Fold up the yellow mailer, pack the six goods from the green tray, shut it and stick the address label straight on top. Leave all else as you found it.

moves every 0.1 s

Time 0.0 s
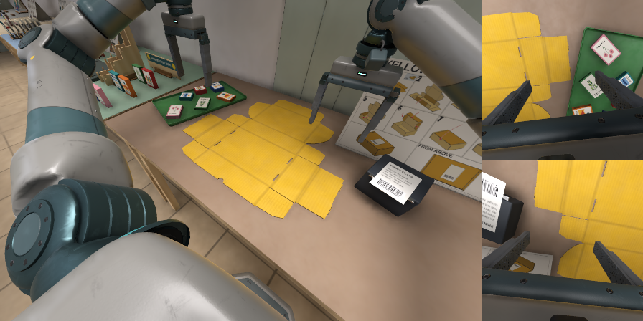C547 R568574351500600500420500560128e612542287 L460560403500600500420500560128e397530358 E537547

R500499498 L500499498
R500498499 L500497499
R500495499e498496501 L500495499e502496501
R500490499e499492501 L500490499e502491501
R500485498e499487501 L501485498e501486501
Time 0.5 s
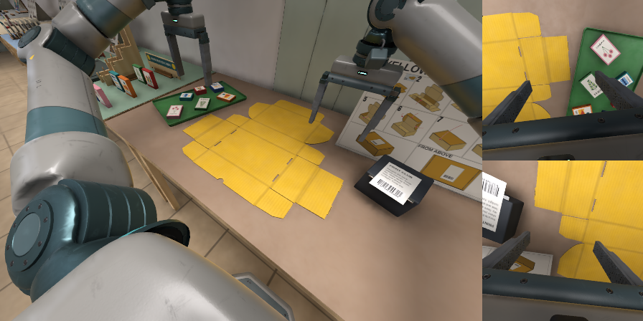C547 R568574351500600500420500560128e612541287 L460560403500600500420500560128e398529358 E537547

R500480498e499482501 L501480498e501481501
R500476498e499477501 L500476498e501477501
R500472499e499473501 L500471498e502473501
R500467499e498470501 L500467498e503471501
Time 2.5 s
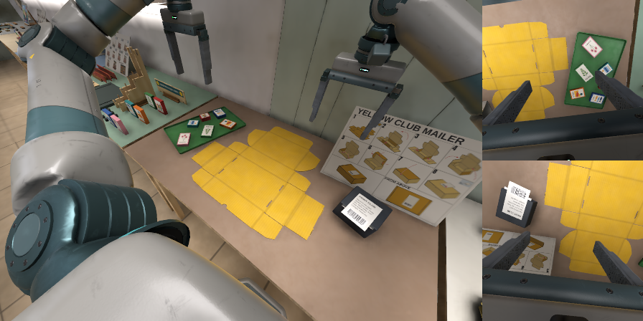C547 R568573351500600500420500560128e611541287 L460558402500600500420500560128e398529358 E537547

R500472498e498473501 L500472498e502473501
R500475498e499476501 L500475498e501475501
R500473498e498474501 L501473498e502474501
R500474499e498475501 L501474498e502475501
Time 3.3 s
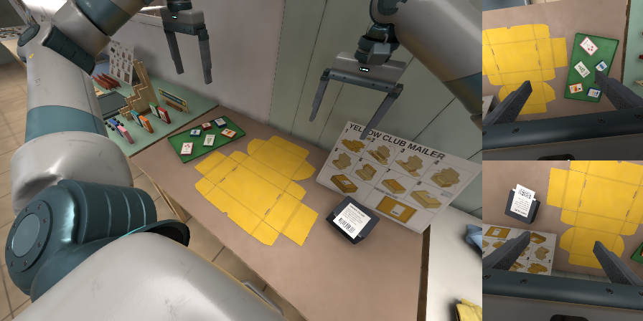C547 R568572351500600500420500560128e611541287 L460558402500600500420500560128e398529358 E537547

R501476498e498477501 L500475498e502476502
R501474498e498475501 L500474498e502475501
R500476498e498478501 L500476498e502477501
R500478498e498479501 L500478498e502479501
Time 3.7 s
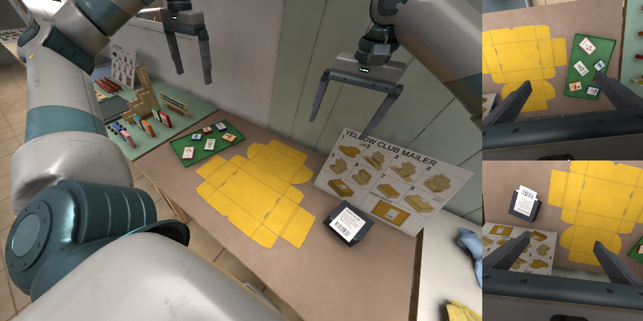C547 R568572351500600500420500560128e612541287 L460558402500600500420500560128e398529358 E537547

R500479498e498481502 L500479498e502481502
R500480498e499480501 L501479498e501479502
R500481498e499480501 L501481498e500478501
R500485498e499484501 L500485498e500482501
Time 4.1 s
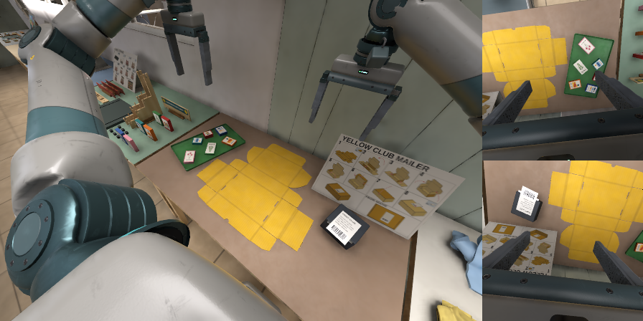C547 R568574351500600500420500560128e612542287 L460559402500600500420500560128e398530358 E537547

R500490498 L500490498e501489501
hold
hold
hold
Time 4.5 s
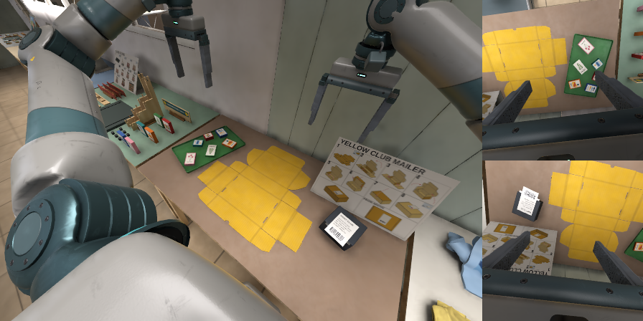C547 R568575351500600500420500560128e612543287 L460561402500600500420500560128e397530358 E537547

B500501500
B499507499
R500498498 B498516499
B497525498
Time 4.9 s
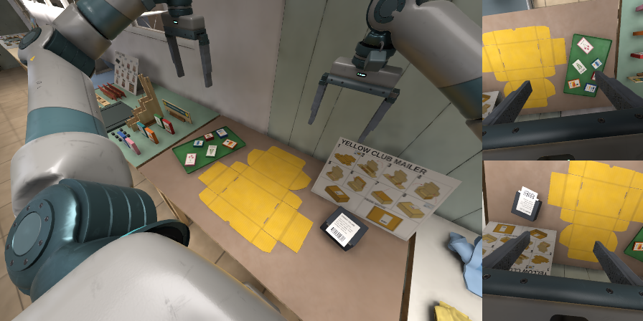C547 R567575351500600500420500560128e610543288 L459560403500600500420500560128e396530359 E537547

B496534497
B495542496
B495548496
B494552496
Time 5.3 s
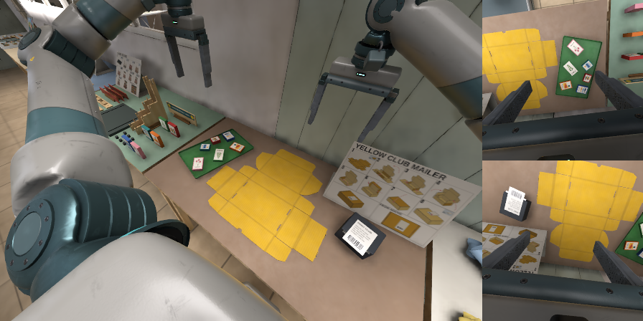C547 R567575351500600500420500560128e611542287 L459561403500600500420500560128e397530358 E537547

B494556495
B494558495
B494559495
B493558495
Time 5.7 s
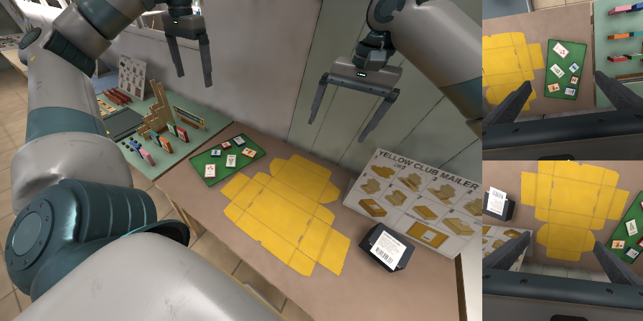C547 R568575351500600500420500560128e612543287 L460561402500600500420500560128e397530358 E537547

B494555495
B494550496
B495544496
B496538497
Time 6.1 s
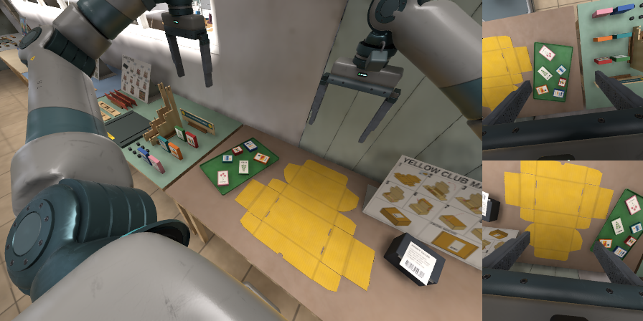C547 R568575351500600500420500560128e613543286 L460561402500600500420500560128e398530358 E537547

B497530497
B497521498
B498512499
hold
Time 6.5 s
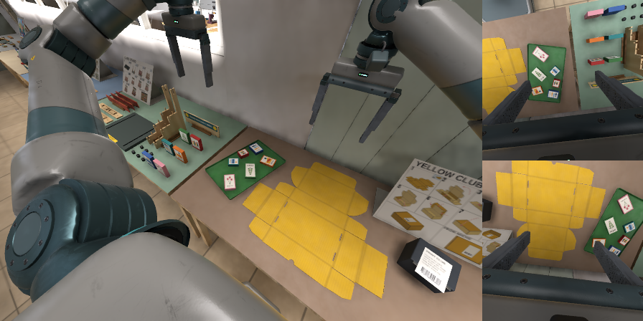C547 R569575351500600500420500560128e613543286 L461561402500600500420500560128e399530357 E537547

hold
hold
hold
hold
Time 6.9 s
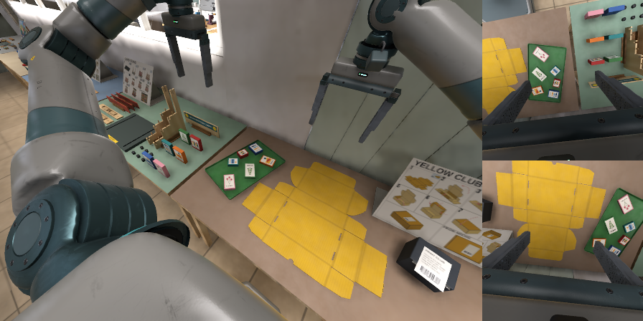C547 R568575351500600500420500560128e611543287 L460560402500600500420500560128e397530358 E537547

hold
hold
hold
hold
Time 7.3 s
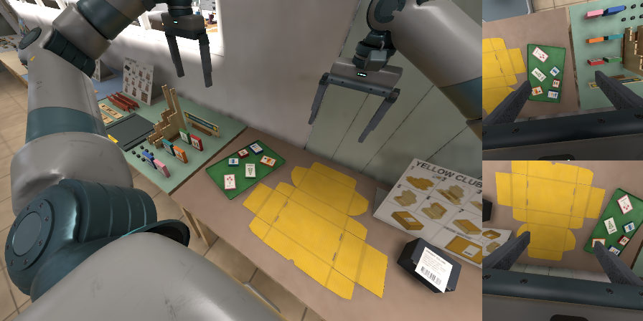C547 R568575351500600500420500560128e612542287 L460561402500600500420500560128e398530358 E537547

hold
hold
hold
E499500
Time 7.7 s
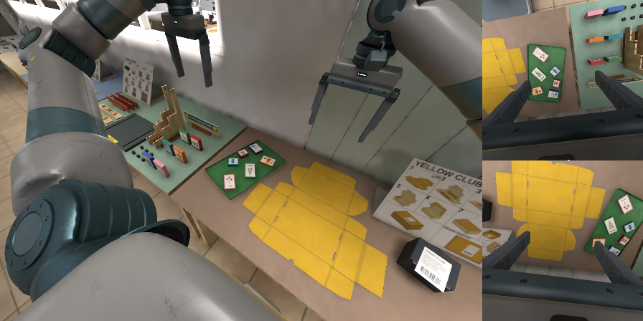C547 R568575351500600500420500560128e612543287 L460560402500600500420500560128e397530358 E537547

E484502
E455507
E422512
E396515
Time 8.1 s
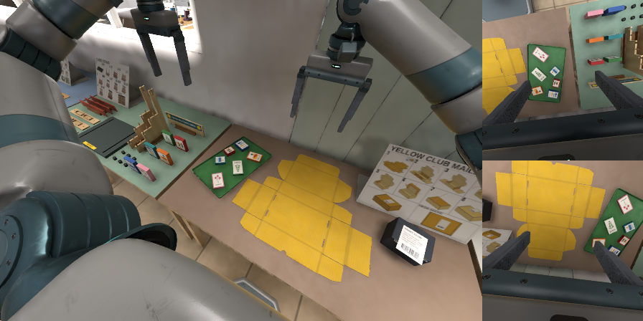C548 R555574357500600500414500551128e606542298 L443560398500600500414500551128e385530347 E531548

E388516
E399515
E429511
hold
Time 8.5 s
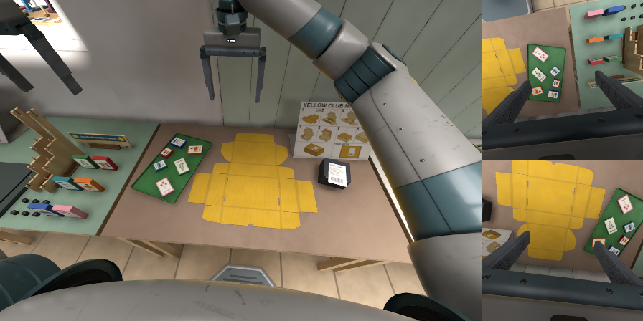C552 R491573370500600500400500505128e563541341 L373559353500600500400500506128e345529281 E503552

hold
hold
hold
hold
hold
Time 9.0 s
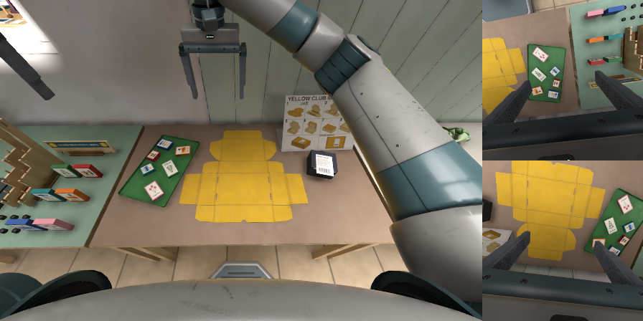C553 R483573369500600500400500500128e557541344 L366559345500600500400500500128e342528272 E500553

R504501498500500500460 L505501499500500500460
R519510496500500500460e523497500 L519513501500500500460
R536521494500500500460e545493499 L536526504500500500460
R550529493500500501460e562487496 L550536506500500500460
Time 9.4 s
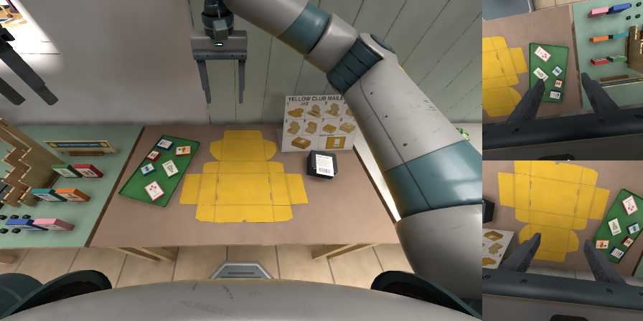C553 R490578368501600500400501500073e564540344 L373565347500600500400500500060e343529274 E500553

R555532492500500501460e565483492 L556540507500500500460
R555533491499500501460e564483488 L556541506500500499460
R553533490499500501460e558492487 L554542506500500499466
R552533490499500501482 L553543506
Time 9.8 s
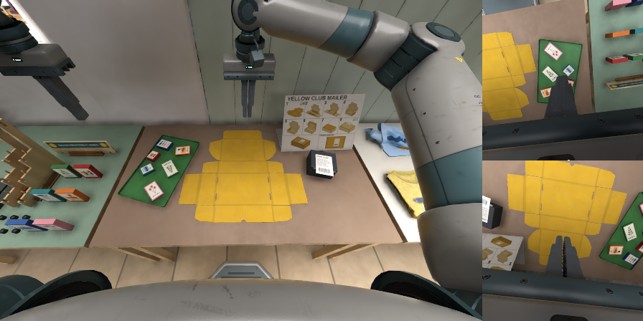C553 R507589366499600500400500500000e585535341 L391579349500600500400500500000e344531280 E500553

R553533490 L554542507
R554533491 L555542507
R554533491 L556541507
R554533491 L556542506501500499500e520507535
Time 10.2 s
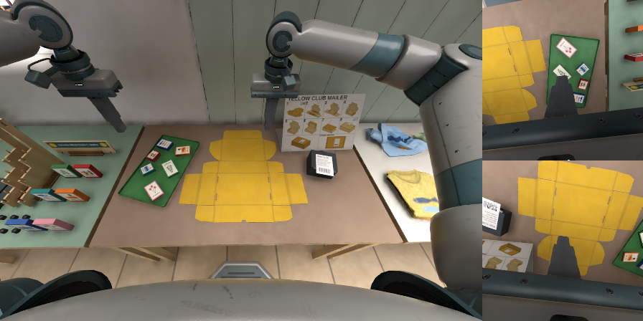C553 R525600363499600500400499500000e604541335 L409593352500600499400500500000e349533290 E500553

R553533491 L555542506e522507536
R553533491 L554542506
R552534491 L554542507
R550537494 L553543508
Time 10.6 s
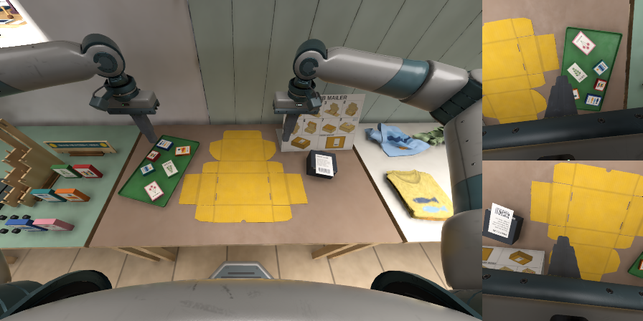C553 R542612361499600500400499500000e619549327 L427608355500600500400500500000e357536303 E500553

R547540498 L551545510
R542545504500500500500 L545549513
R534549509 L538552517e532523533
R524552515 L527556522
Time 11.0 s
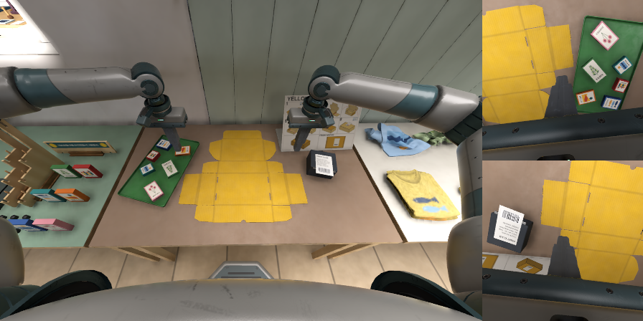C553 R555626362498600500400498499000e629557319 L440623359500600500400500500000e368543315 E500553

R515554520 L518558526501500499500
R507553525 L509559529
R503553526 L503558529
R501547525501500500500 L500553528e519530512
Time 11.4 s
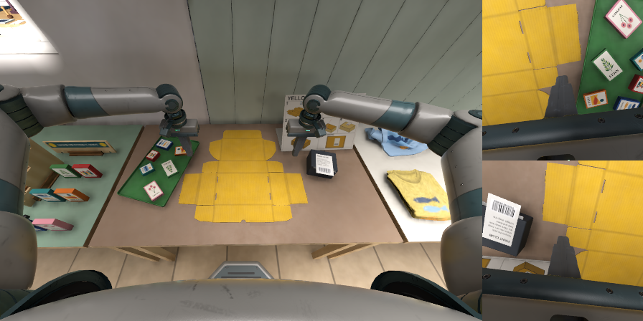C553 R559646371499600499400499499000e627566319 L445645370501600499400501500000e376553322 E500553

R500540521 L499545524e519525511
R500525513 L499529516
R499512505
hold
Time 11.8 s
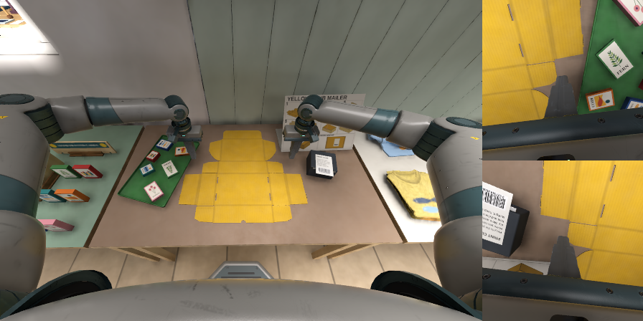C553 R559655375498600500400498499000e623572320 L445656375501600500400501500000e381561325 E500553

hold
hold
hold
hold
hold
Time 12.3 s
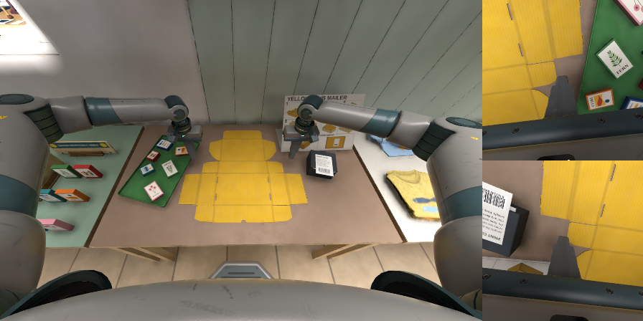C553 R559655376498600500400498499000e623572321 L445656375501600500400501500000e380561325 E500553

R500498499 L499498498
hold
hold
hold
hold
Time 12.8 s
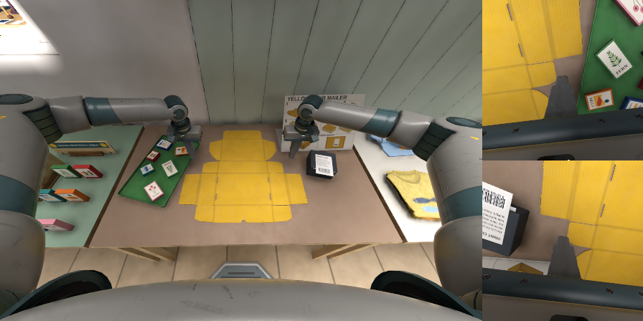C553 R559655376498600500400498499000e623572321 L445655375501600500400501500000e380560325 E500553

R503518500 L501518500
R505538500 L502538501
R507553500 L502553501
R506555501 L502554502e516531504
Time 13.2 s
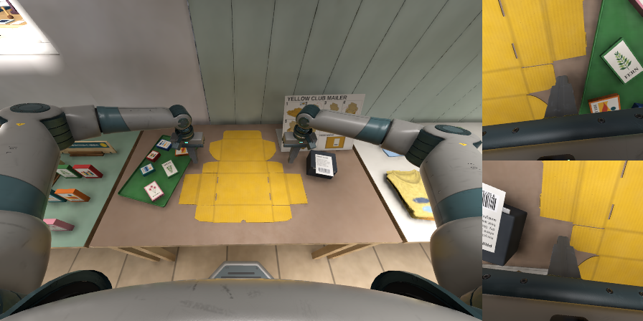C553 R560667376498600499400498500000e622577320 L445668376501600500400501500000e383566325 E500553

R504547501 L501546500e514526503
R502536499 L501536499e511519502
R501524499 L500524498
R500516499 L500516499
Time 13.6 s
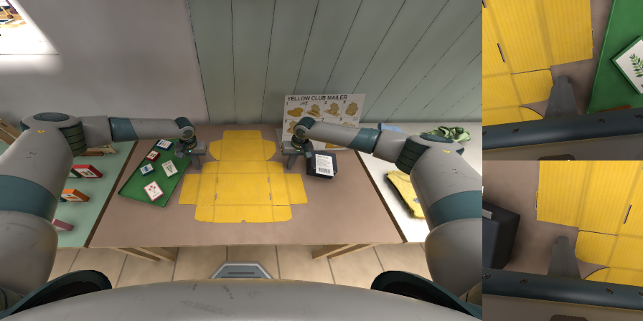C553 R561680376498600500400498500000e620584319 L446679376501600500400501500000e386573326 E500553

R500509499 L500508499
hold
hold
R497501499 L504501499
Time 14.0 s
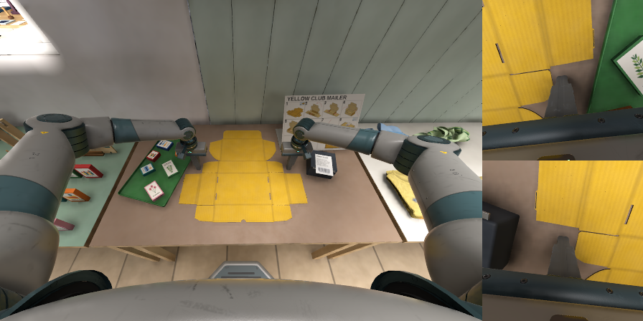C553 R561680377499600500400499499000e619585320 L446680377501600500400501500000e387574327 E500553

R494499499 L509499499
R491499499 L513499499
R489498499 L515498499500500499500
R492494499500500501500 L511494499
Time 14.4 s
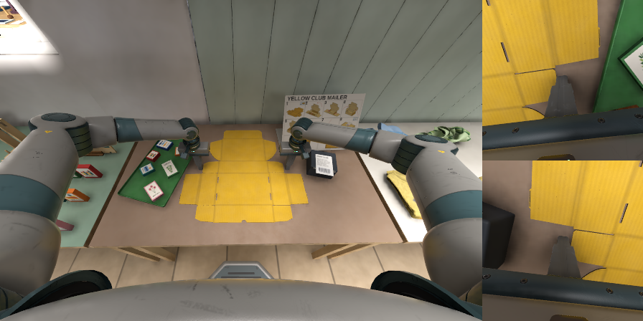C553 R559680376499600500400499499000e618585320 L449680376501600500400501500000e389574327 E500553

R496488499e499493503 L506488499
R497481499500500502500e502489503 L505480499500500498500
R494475498 L507475499
R490471498500500502500 L511472498500500497500
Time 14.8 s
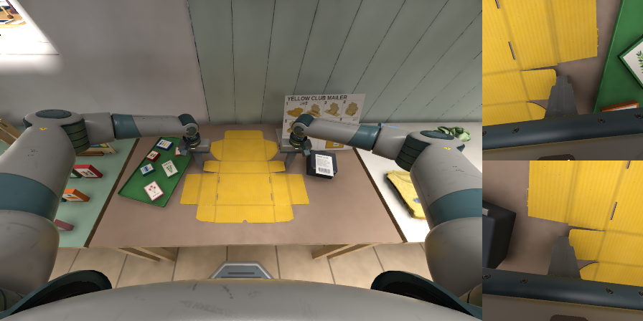C553 R558674376498600500400498500000e619582320 L451674376502600500400502500000e388572327 E500553

R484469499500500503500 L515469499
R478470499500500504500 L521470499500500496500
R472472499500500506500 L527472499500500494500
R466477499500500508500 L533477499500500491500e505494504
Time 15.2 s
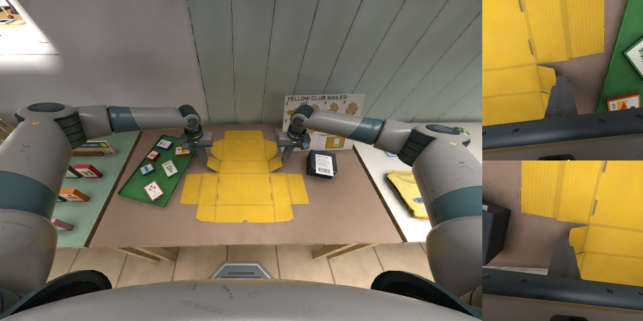C553 R551664376493600500400493500000e619579322 L458664376507600500400507499000e388568328 E500553

R463483499500500510500 L537482499500500490500
R460490499500500511500 L539490499500500489500
R459497499500499512500 L540497499500500489500
R459506499500499512500e487512504 L540506499500500488500
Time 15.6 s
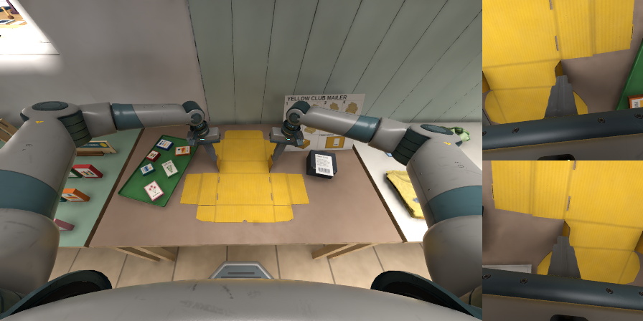C553 R538660377481598500402481500000e616580324 L471660376519598500402519499000e390568330 E500553

R461514499500500511500e486517502 L538514499500500488500
R467525499500500509500e484522501 L533525500500500490500
R473535499500500507500e483527499 L528532500500500492500
R483541498500500504500e483526499 L520536499
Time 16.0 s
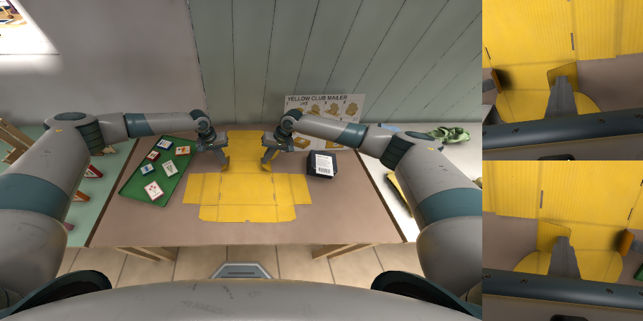C553 R527669376470596500404470499000e612586324 L482669376530595500405530499000e395576330 E500553

R489537499 L512534499
R495527499 L506526498
R498518498 L501518498501500500500
R500510498
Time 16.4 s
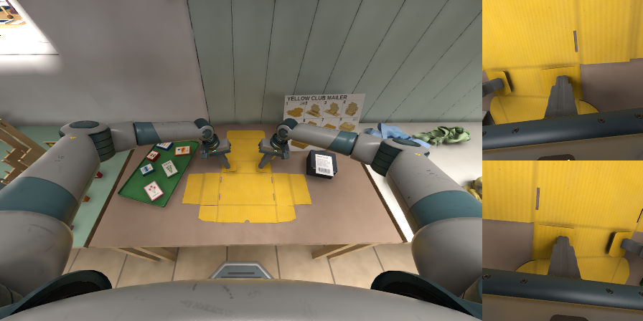C553 R525677376469595500405469499000e609592323 L484678376531595500405531499000e398582329 E500553

L499505499
hold
R500503498 L499500499
R501492498 L498490499
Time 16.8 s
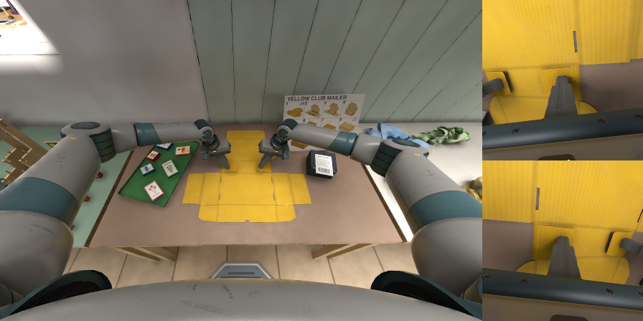C553 R525677377469595500405469499000e608592323 L484678376531595500405531500000e398583330 E500553

R503479498 L496477499e495485503
R510463499500500498500 L489461499500500502500
R521453499500500495500 L479453499500500505500
R537459498500500490500 L463459498500500510500
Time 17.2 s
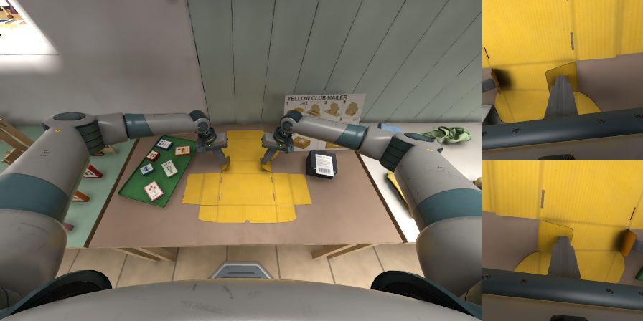C553 R529666376472596500404472499000e612587323 L479666376528596500404528499000e394576330 E500553

R548471498500500487500e516472501 L453471498500500513500
R539485499499500489500 L461485499500500511500
R522493500 L478493499
L492498499
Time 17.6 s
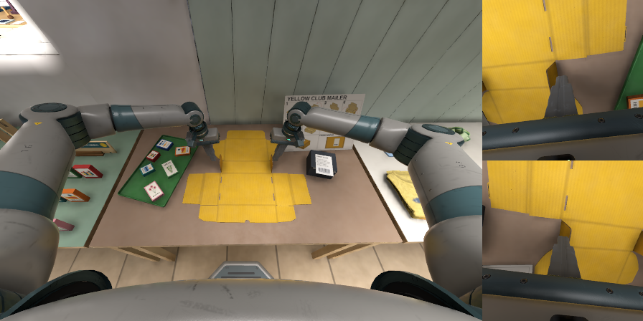C553 R541661376483599500401483500000e617579323 L468661376517599501401517499000e389569329 E500553

hold
hold
hold
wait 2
L501499498
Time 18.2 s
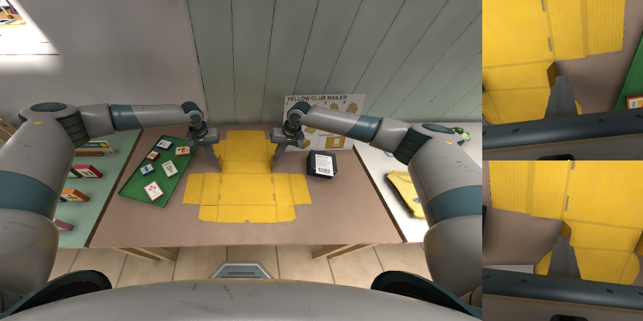C553 R541661376483599500401483500000e617579323 L467661376517599500401517499000e389568329 E500553

R499499498
hold
hold
hold
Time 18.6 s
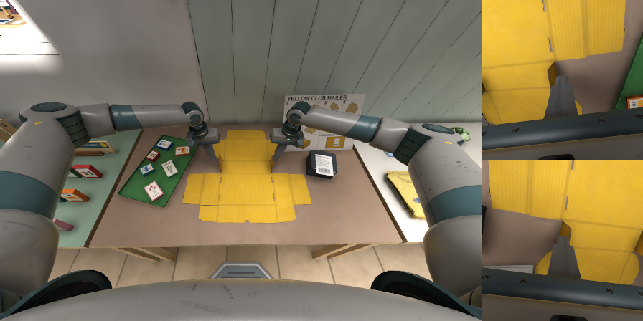C553 R541661376483599500401483500000e617579323 L468661376517599500401517499000e389568329 E500553

R521500495 L479500496
R540501489501500499500 L461501490500500501500e473495485
R545504473501500498500 L457505473500500502500
R535507456500500497500 L468507456500500503500
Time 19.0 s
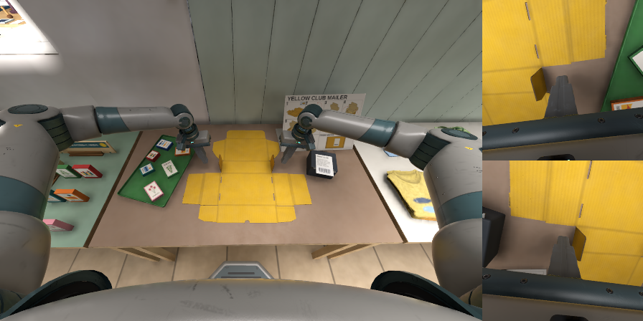C553 R552662371485599500401485500000e625578318 L457662371515599501401515500000e382567324 E500553

R523510443500500496500e529501474 L481510442500500504500
R516512437500500495500e525501476 L488512437499500505500
R513513435499500495500 L493513436499501505500
R512513435499500495500 L494513436499501505500
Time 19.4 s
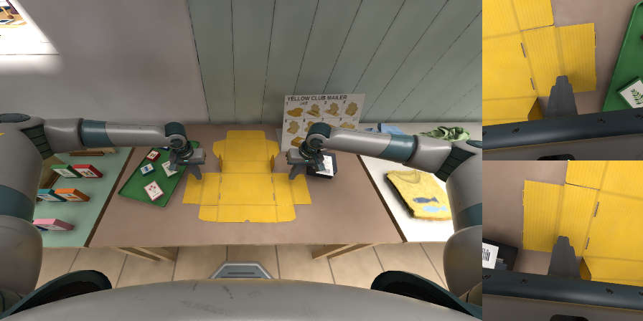C553 R558666351490600501400490500000e635579309 L453666351510600501400510500000e374568319 E500553

R511512435499501495500 L494512436500500505500e490510489
R510512435499501495500 L494513436500500505500e493510491
R510514436499500495500 L494514437500500505500
R510518439499500496500 L494518441499500505500
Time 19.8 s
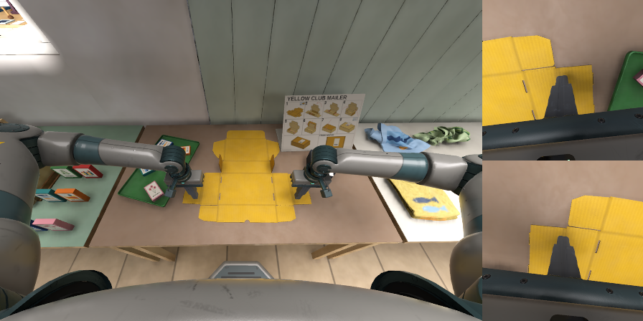C553 R561671329496600500400496500000e640582301 L451671329504600501400504500000e370572315 E500553

R507523454500500497500 L496523455
R505526471 L498526472
R502524486 L499524487
R501519494 L499519495
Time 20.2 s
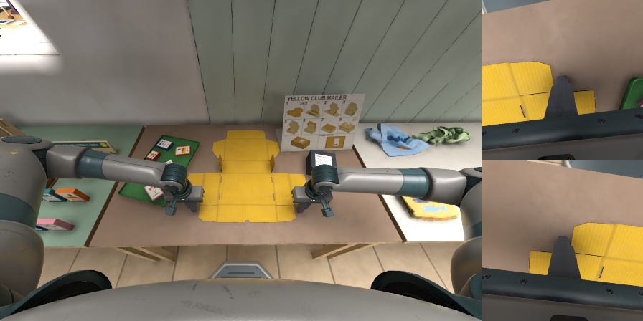C553 R563678320498600500400498500000e642587296 L450678321502600500400502500000e370579313 E500553

hold
R500504499 L500504499
hold
hold
R497501499 L502501499
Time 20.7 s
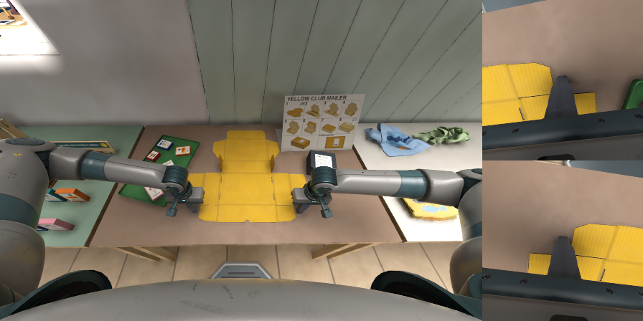C553 R563680320498600500400498500000e642588296 L450680321502600500400502500000e371581313 E500553

R494500499e495500507 L505500499
R492499500 L507499499
R489498500 L509499500
R492494500 L506495500
